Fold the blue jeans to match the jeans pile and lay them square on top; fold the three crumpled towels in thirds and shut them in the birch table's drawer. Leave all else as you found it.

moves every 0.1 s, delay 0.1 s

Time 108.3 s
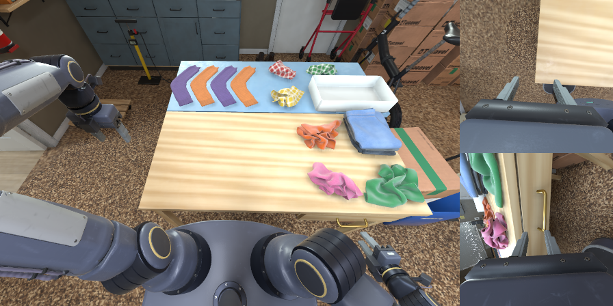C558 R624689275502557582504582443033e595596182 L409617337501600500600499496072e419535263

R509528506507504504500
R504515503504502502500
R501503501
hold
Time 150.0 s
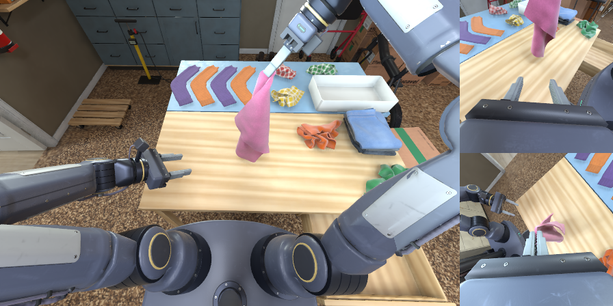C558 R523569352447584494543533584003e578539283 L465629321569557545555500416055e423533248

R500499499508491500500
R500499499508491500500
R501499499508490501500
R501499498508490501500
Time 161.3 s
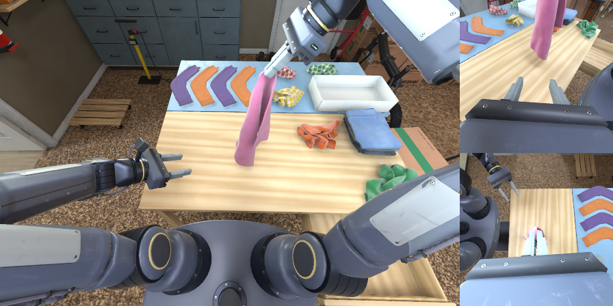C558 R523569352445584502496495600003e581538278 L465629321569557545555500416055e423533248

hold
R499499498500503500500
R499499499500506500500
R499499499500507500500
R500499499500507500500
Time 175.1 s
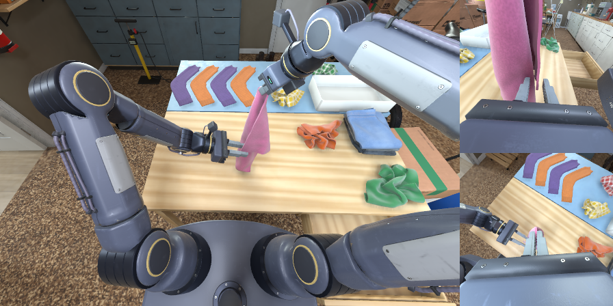C558 R523583353470584546579495561003e579533258 L516642342594534505505500400026e433554313

hold
hold
hold
hold
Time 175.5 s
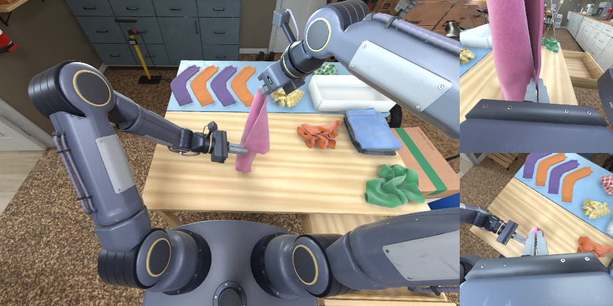C558 R523583353470584546579495561003e579533258 L516642342594534505505500400003e433554313

hold
hold
hold
hold
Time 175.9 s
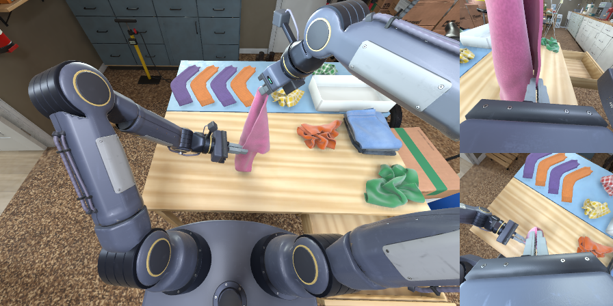C558 R523583353470584546579495561003e579533258 L516642342594534505505500400003e433554313

hold
hold
hold
hold
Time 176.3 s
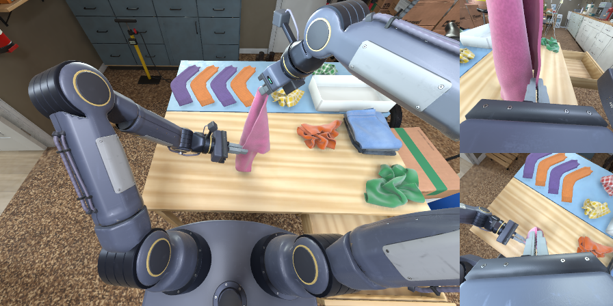C558 R523583353470584546579495561003e579533258 L516642342594534505505500400003e433554313

R502499500498505502500 L496497501500500502500
R504499502496509503500 L491494504501500504500
R504499502495510504500 L490493504501500505500
R504498502496510504500 L490493504501500505500
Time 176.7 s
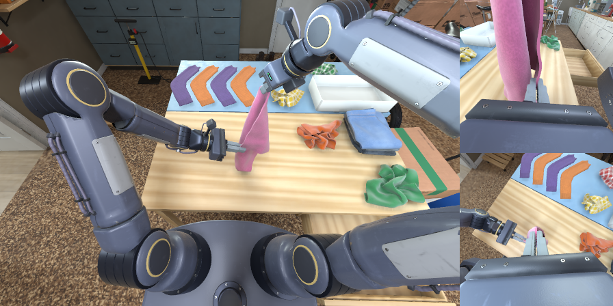C558 R524583354471585545584500554003e579533259 L514640344592538505505501400003e432552311

R504498502496511504500 L489492504501500505500
R504499502495511504500 L489492504501500505500
R505499502494512504500 L489492504501500505500
R505499502495512505500 L490492504501500506500
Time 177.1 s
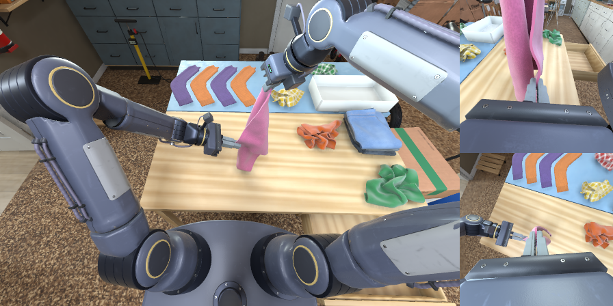C558 R526583355473586543592509539003e579533261 L509637346589545506505502400003e432547305

R505499502495512505500 L489491505501500506500
R504499502495512505500 L489490505501500506500
R504500503494513505500 L489490505501500506500
R504500503494513505500 L489490505501500506500
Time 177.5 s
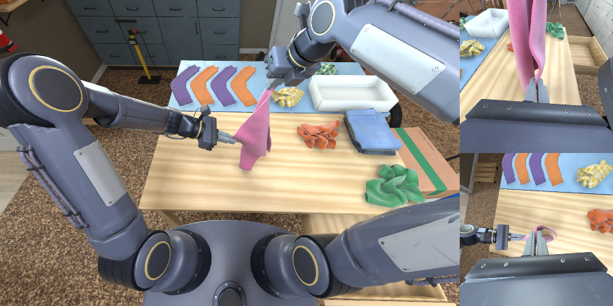C558 R528582357474588540596519520003e579533263 L504633348585553506505504400003e433543300

R504500503494513505500 L489490505501500506500
R504500502494513505500 L489490505501500506500
R504500502494513505500 L489489506501499506500
R504500503494514505500 L489488506501500507500
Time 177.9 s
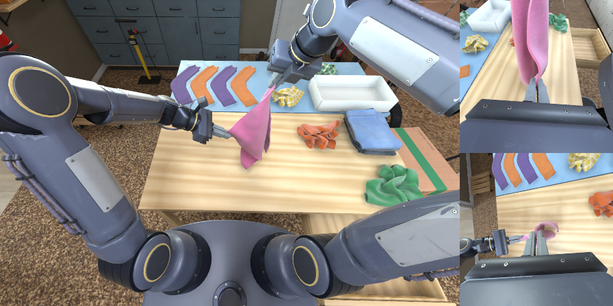C558 R530583358475590537596527498003e578534265 L499629351579560508505506400003e433540294

R504500503494514505500 L489488505501500507500
R503500503494514505500 L489488505501500507500
R503501502494514505500 L489487506501500507500
R503501503494514505500 L489488506501500506500
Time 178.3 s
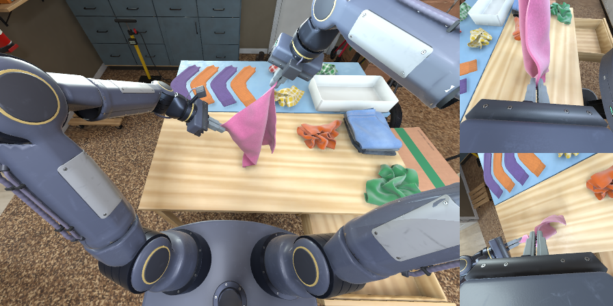C558 R531583360476591533591533475003e578534268 L494624354572568509505508400003e434537289

R503502503494514506500 L490488506501500506500
R502502502493514506500 L490487506502500507500
R502502502494514505500 L491486506502500507500
R502502502494514505500 L490486506501500507500
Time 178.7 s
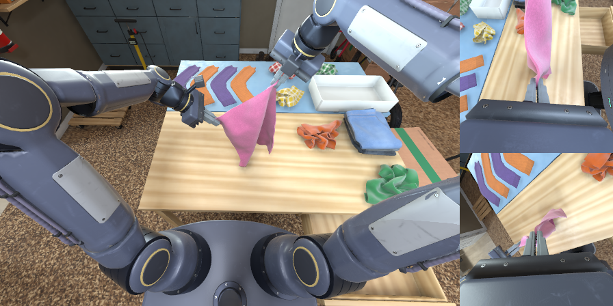C558 R533584362475592529580537453003e577534271 L490619357565575510504510401003e434535286

R501502503494514506500 L491487506501500507500
R500503503494514506500 L492487506501499507500
R500503503493514505500 L492486506501499507500
R500502502494514505500 L492486506501500506500
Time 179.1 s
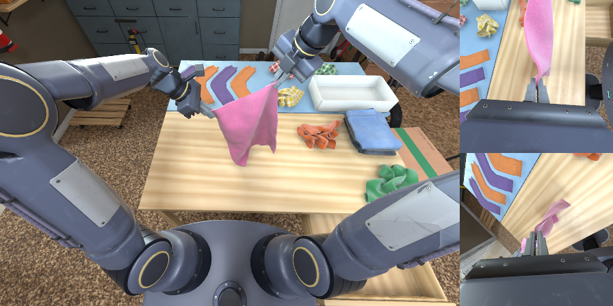C558 R533586363473593526565537434003e576535274 L486613360557581511503512401003e436534283

R500503502494514505500 L492486506501500506500
R500503502494513505500 L493487505501500506500
R500503502494513505500 L493487506501500506500
R500503502494513505500 L493487506501500506500
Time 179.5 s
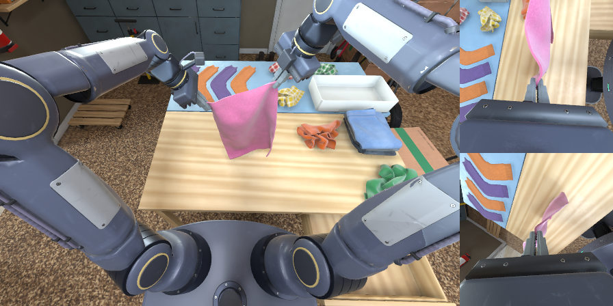C558 R533587365471593523546534418003e575536277 L482607363549586513502513401003e437534282

R500503502495513505500 L494487505501500506500
R500503502495513505500 L494487505501500506500
R499503502494512505500 L495487505501500506500
R499502502494511504500 L495487505501500506500
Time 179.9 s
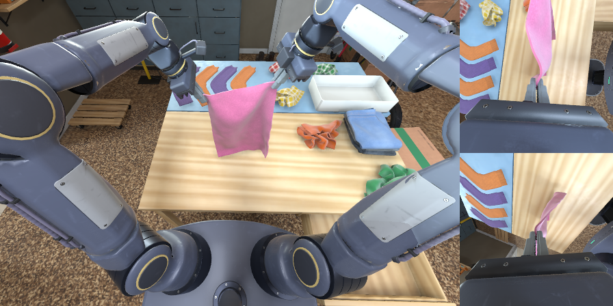C558 R533589366468593521527530408003e575536279 L479602366541590514501514401003e439533283

R499502502495511504500 L495488505502500506500
R499503501496512504500e502503505 L495488504502500505500
R499503501496512504500 L495488504501500505500
R498502502495510504500 L495489504500500505500e510500504
